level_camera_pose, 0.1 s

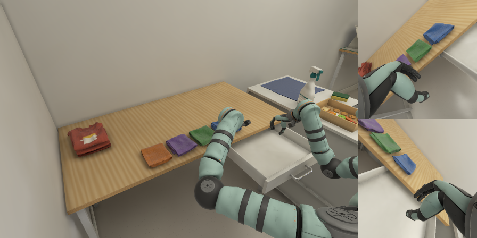R 470 647 853, -3 100 5, -47 -6 88, 34, tips 12 16 105, 18 62 105, 4 63 105. L 172 616 707, 19 97 -12, 48 -20 -85, 38, tips 13 -14 104, 17 -64 105, 4 -65 105. Base. Camera 1523, -2 55 84, 100 4 0
R617662463497600505453494588034t500500500i500500500m500500500 L543654427519597488548480415038t500500500i500500500m500500500 B500500500

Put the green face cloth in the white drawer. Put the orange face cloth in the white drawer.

R617661465500600500452500588034m500501500 L543654427519597488548480415037
